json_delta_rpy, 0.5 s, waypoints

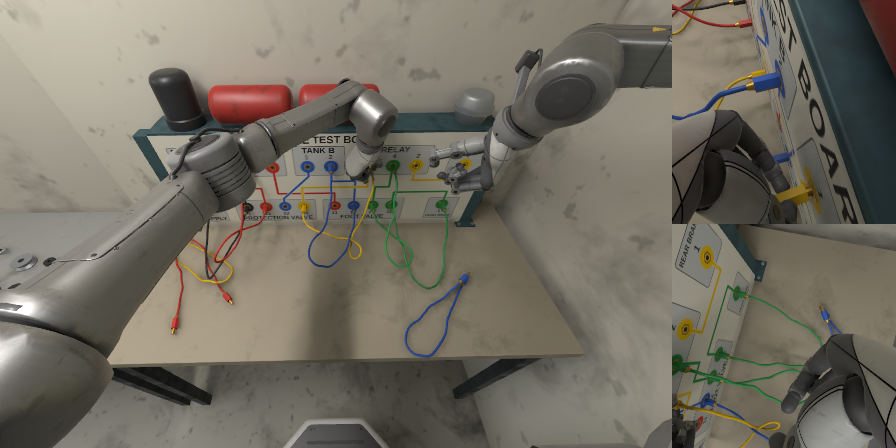R 554 -204 403, 44 71 -55, 0 -62 -79, 10, tips 17 32 122, 18 69 123, 7 47 80, -11 43 71. L 759 -115 254, 44 -55 -71, 6 -77 64, 0, tips 18 -39 122, 19 -62 123, 7 -49 68, -11 -47 60. Base. Head -1 47. Camera 134 -4 705, 68 -1 -73, -1 -100 0

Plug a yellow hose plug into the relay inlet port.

{"right": {"position": {"x": 1.3, "y": 0.8, "z": -0.4}, "rotation": {"roll": -0.1, "pitch": 0.1, "yaw": 0.0}, "thumb": {"thumb_x": -0.1, "thumb_y": 0.2, "thumb_z": 0.0}, "index": {"index_x": -0.2, "index_y": -0.1, "index_z": -0.1}, "middle": {"middle_x": 0.0, "middle_y": -0.1, "middle_z": -0.7}, "ring": {"ring_x": 0.0, "ring_y": 0.2, "ring_z": -0.6}}, "left": {"position": {"x": 14.0, "y": 2.4, "z": 1.7}, "rotation": {"roll": 0.0, "pitch": -0.4, "yaw": 0.3}, "thumb": {"thumb_x": 5.9, "thumb_y": -33.7, "thumb_z": -19.9}, "index": {"index_x": 7.6, "index_y": 31.2, "index_z": -23.9}, "middle": {"middle_x": 0.0, "middle_y": 0.0, "middle_z": 0.1}, "ring": {"ring_x": 0.0, "ring_y": -0.1, "ring_z": 0.0}}, "base": {"forward": 0.1, "left": -0.3, "turn_left": 0.0}}
